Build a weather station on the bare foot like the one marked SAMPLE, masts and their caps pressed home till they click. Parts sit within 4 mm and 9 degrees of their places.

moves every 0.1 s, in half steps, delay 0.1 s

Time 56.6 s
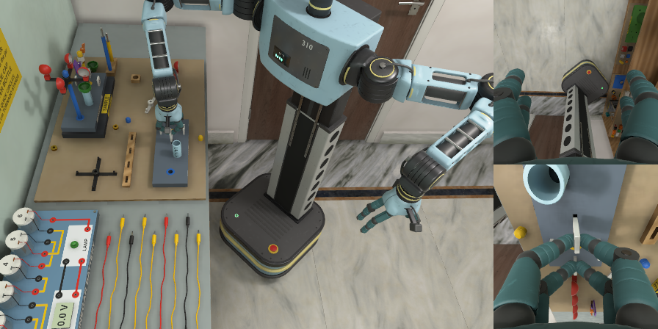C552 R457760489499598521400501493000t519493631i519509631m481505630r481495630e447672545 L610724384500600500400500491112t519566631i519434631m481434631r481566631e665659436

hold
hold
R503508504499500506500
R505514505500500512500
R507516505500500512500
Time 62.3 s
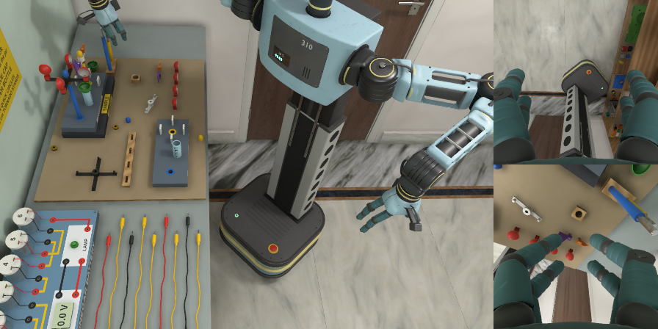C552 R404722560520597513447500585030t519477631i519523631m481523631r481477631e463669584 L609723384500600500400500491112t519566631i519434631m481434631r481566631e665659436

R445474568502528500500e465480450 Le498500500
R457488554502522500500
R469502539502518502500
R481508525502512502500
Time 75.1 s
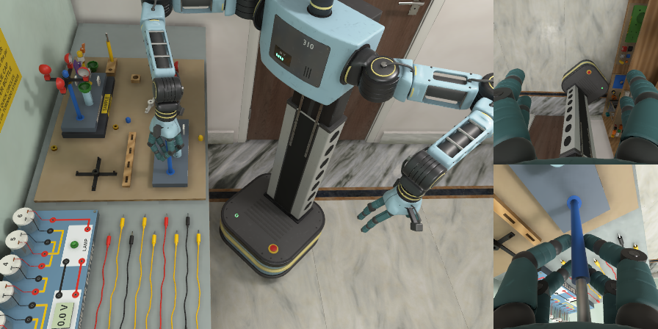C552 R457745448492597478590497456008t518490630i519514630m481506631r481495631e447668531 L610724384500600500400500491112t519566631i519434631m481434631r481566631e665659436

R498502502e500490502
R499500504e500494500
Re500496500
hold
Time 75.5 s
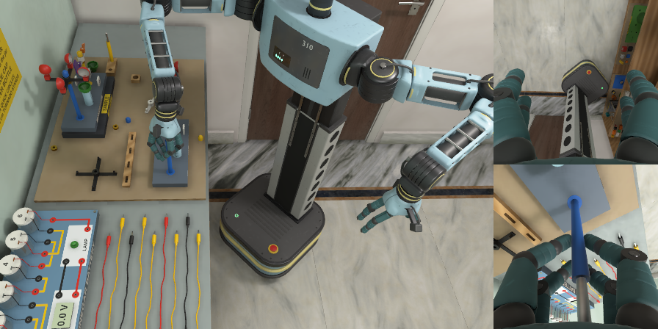C552 R457744448492597478590497456008t518490630i519515630m481506631r481495631e447667531 L610724384500600500400500491112t519566631i519434631m481434631r481566631e665659436

R500502502
hold
hold
R500500502
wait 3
Rt500504499i500493498m500492497r500508497
Rt500501500i500499500m500499500r500501500
R500502502t500498500i500502500m500502500r500498500
Rt500496500i500504500m500504500r500496500
Rt500492500i500508500m500511500r500489500
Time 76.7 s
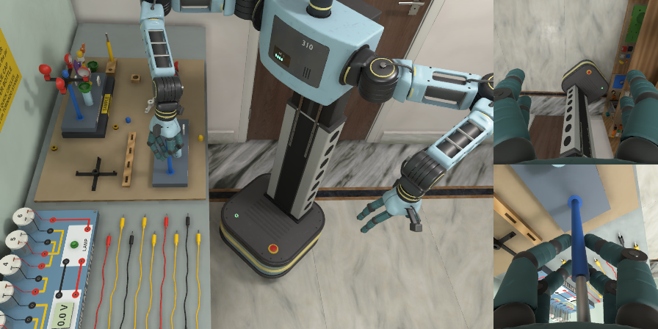C552 R457744448492597478590498456011t518489631i519516630m481508631r481494632e447667532 L610724384500600500400500491112t519566631i519434631m481434631r481566631e665659436

Rt500488500i500513500m500514500r500484500
Rt500491500i500507500
Ri500501500
hold
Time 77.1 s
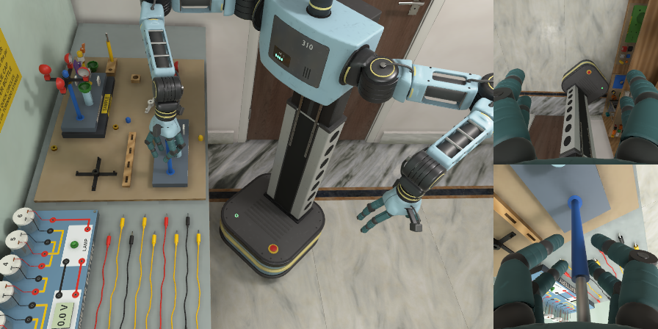C552 R457744448492597478590497456032t518478631i519526631m481520631r481480632e447667532 L610724384500600500400500491112t519566631i519434631m481434631r481566631e665659436

Rm500502500
hold
Ri500499501
R500492502
R500472502
R500444502
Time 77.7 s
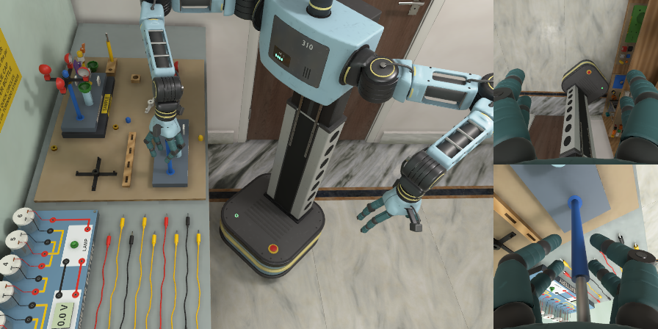C552 R457744448492597478590497456031t518476631i519524631m481523631r481477631e447667532 L610724384500600500400500491112t519566631i519434631m481434631r481566631e665659436

R500414502
R501398504
R500396502
R500406502
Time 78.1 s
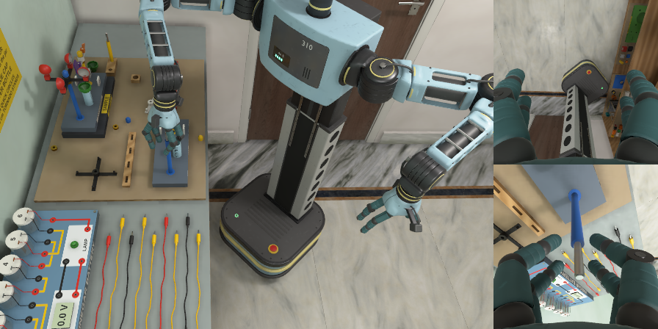C552 R457732448492597478590498456031t518476631i519524631m481524631r481477631e447663534 L610724384500600500400500491112t519566631i519434631m481434631r481566631e665659437

R500422502
R500442502
R500466502e502484502
Re502488500
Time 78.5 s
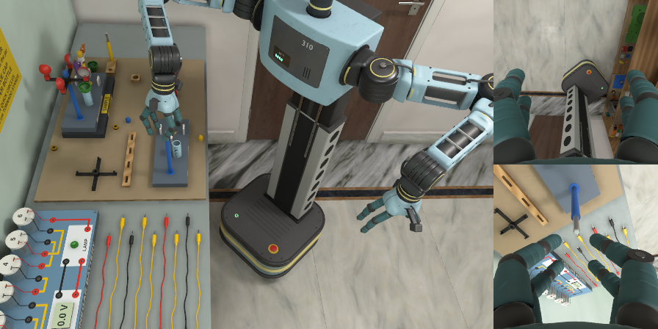C552 R457718448492597478590498456031t518476631i519523631m481524631r481477631e448658535 L610724384500600500400500491112t519566631i519434631m481434631r481566631e665659436

hold
R501498504
hold
hold
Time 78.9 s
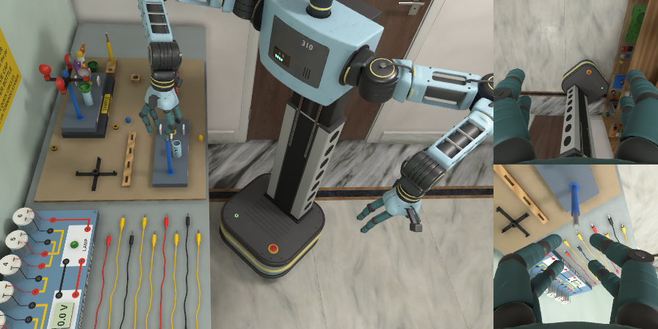C552 R457716448492597478590498456031t518476631i519523631m481524631r481477631e448656535 L610724384500600500400500491112t519566631i519434631m481434631r481566631e665659437

B505504504
B514512513
B526521524
B535530533
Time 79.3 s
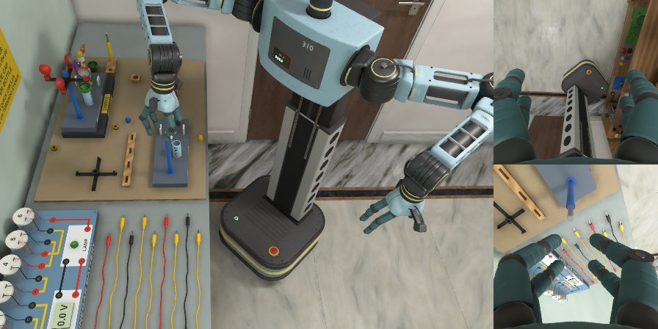C552 R458716443493597477591497458031t518476631i519523631m481524631r481477631e447656530 L612723382500600500401500488112t519566631i519434631m481434631r481566631e666659435

B542536540
B545539543
B545539542
B541535539
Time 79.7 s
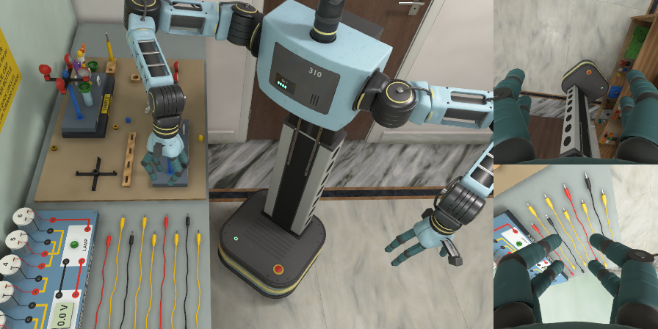C552 R466717403495597477595498469031t518476631i519523631m481524631r481477631e445656494 L626724361500600501403500476112t519566631i519434631m481434631r481566631e672659424

B534529533
B525521524
B514512513
hold
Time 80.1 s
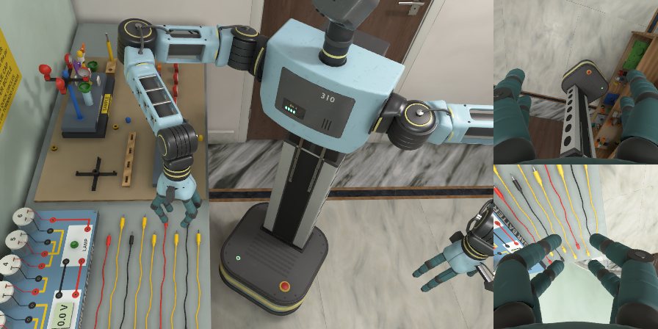C552 R476716377497597477598498478031t518476631i519523631m481524631r481477631e446656463 L639724349499600501405500468112t519566631i519434631m481434631r481566631e679659415

hold
hold
hold
hold
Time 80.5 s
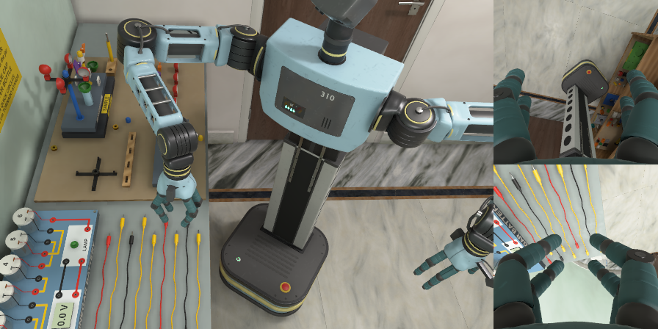C552 R475716379497597476598497478031t518476631i519523631m481524631r481477631e446656461 L638723351500600500405500468112t519566631i519434631m481434631r481566631e680659415

hold
hold
hold
hold
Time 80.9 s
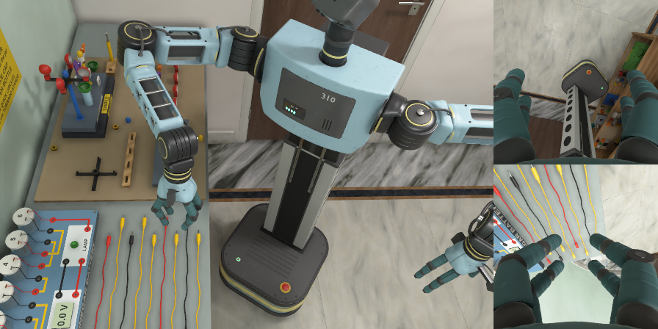C552 R476716377497597477598498478031t518476631i519523631m481524631r481477631e446656460 L639724350500600501405500468112t519566631i519434631m481434631r481566631e680659414

hold
hold
hold
R500504502 L500504502
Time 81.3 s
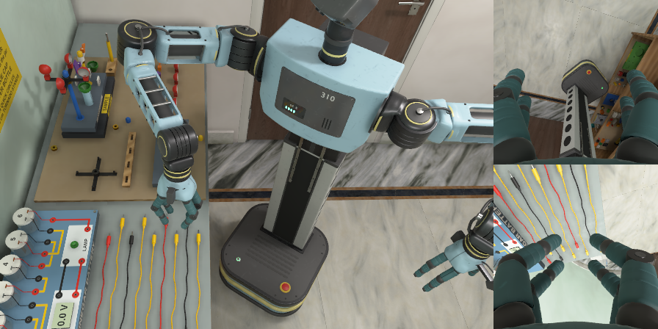C552 R476716377497597477598498478031t518476631i519523631m481524631r481477631e446656460 L639724350500600500405500468112t519566631i519434631m481434631r481566631e680659414

R501516504e500518500 L501516504e500518500
R499534504e500536500 L501534504e500536500
R499550504e500552500 L499548504e500552498
R498554502e500556500 L498552502e500556498
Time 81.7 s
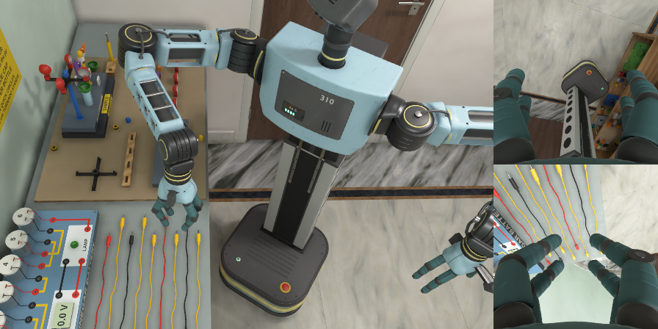C552 R476720378497597477598498478031t518476631i519523631m481524631r481477631e446659460 L639727350500600500405500468112t519566631i519434631m481434631r481566631e680661414

R500548502e500550500 L498546502e500552498
R500530502e500534500 L500530502e500536500
hold
hold
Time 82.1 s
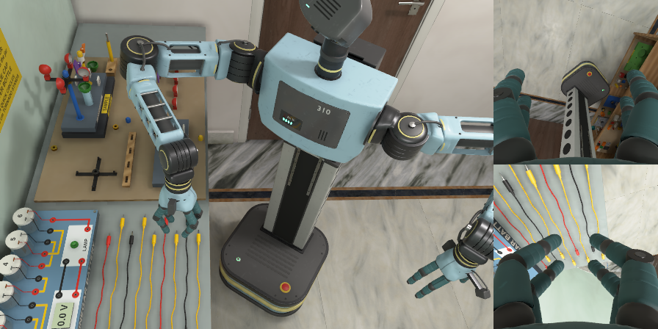C552 R476727377497597477598498478031t518476631i519523631m481524631r481477631e446667460 L639735350500600500405500468112t519566631i519434631m481434631r481566631e680670414

hold
hold
R486488512498508500500
R469478526498516500500
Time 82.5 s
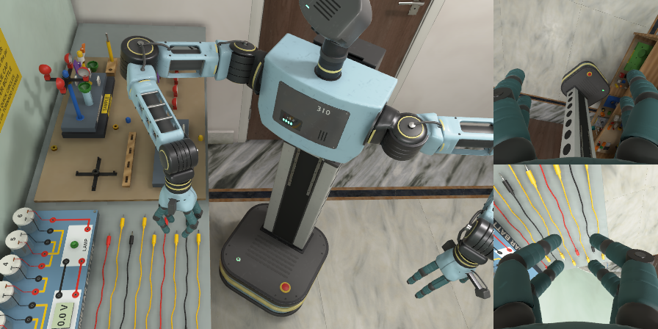C552 R476727377497597477598498478031t518476631i519523631m481524631r481477631e446668460 L639735350500600500405500468112t519566631i519434631m481434631r481566631e680670414

R444484548496526501500
R422502565496534503500
R404520578496540503500
R396528583496542503500
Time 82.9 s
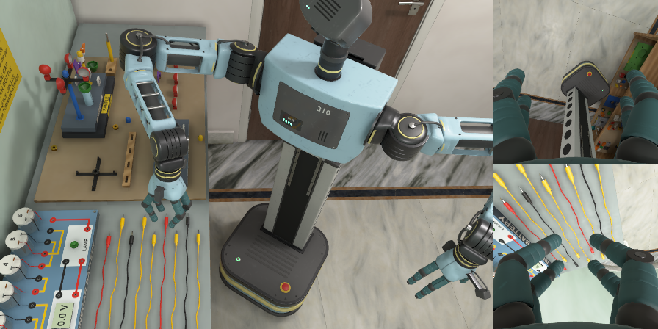C552 R466726385493597475593498464031t518476631i519523631m481524631r481477631e444668469 L639735350499600500405500468112t519566631i519434631m481434631r481566631e680670414

R395534585496542503500
R397536587497544505500
R397536587499544504500
R399536587499544504500
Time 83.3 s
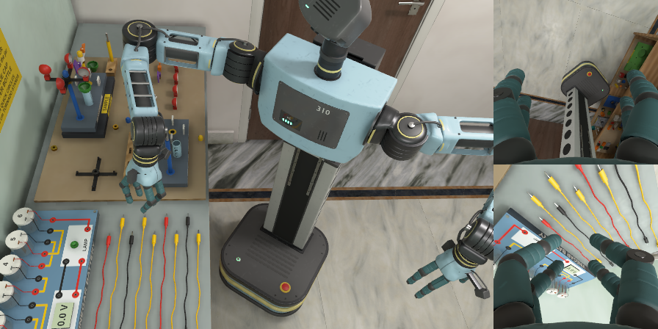C552 R448731399485596476581497442031t518476631i519523631m481524631r481477631e443673485 L639735350500600500405500468112t519566631i519434631m481434631r481566631e680670414

R397536587499544504500
R397536587497544505500
R397536587497544506500
R399536587499544506500
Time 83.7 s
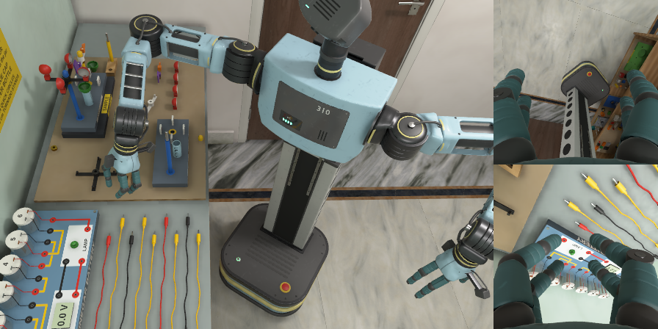C552 R430737413478595479564498423031t518476631i519523631m481524631r481477631e445678499 L639735350500600500405500468112t519566631i519434631m481434631r481566631e680670414

R399536587499544506500
R399536587499544506500
R399534587499544506500
R399534587499544506500
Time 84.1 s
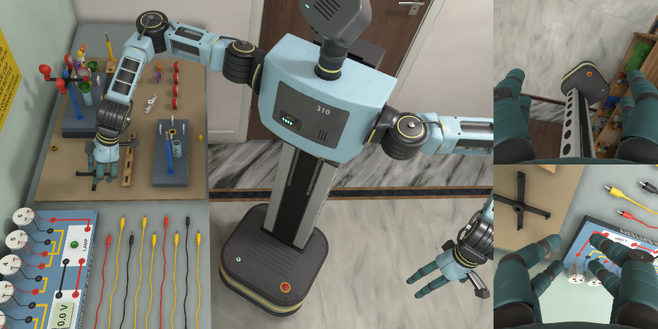C552 R413744427470594484542498409031t518476631i519523631m481524631r481477631e448681508 L639735350500600500405500468112t519566631i519434631m481434631r481566631e680670414

R401534586501544506500
R401536586501544506500
R401536586501544508500
R401534584501544508500
